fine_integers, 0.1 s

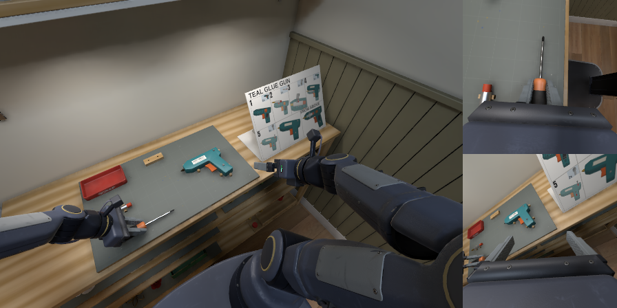R 296 -340 998, 74 5 -68, -25 -91 -34, 110. L 405 97 830, 3 -53 -85, -100 -6 0, 26. Base. Camera 39 -39 1488, 57 -33 -76, -50 -87 0
29645,-33958,99777,-26338,5423,-11388,11000,40501,9710,82991,19724,-18496,5590,2647,0,0,0

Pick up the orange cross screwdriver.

30205,-33212,100019,-26538,4166,-11460,7000,40507,9765,84623,19722,-18502,5591,0,-2,-12,1
